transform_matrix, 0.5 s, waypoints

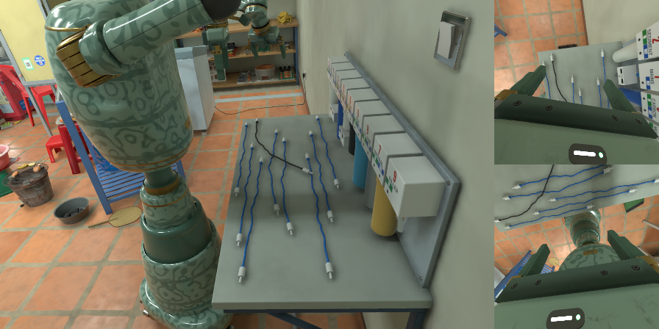R 284 26 409, 0 0 -100, 0 -100 0, 110. L 419 402 349, 16 44 -88, 93 -36 -1, 110. Base. Camera 437 -918 664, -11 84 -53, 99 6 -11
right matrix: 1.000 0.000 -0.001 0.284 0.000 -1.000 0.000 0.026 -0.001 0.000 -1.000 0.409; gripper: 0.110
left matrix: 0.320 0.934 0.162 0.419 0.821 -0.358 0.444 0.402 0.473 -0.009 -0.881 0.349; gripper: 0.110
base: 0.000 0.000 0.000

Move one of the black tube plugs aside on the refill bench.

right matrix: 1.000 0.000 -0.008 0.286 0.000 -1.000 0.004 0.026 -0.008 -0.004 -1.000 0.284
left matrix: 0.327 0.930 0.165 0.423 0.803 -0.366 0.470 0.405 0.498 -0.021 -0.867 0.226
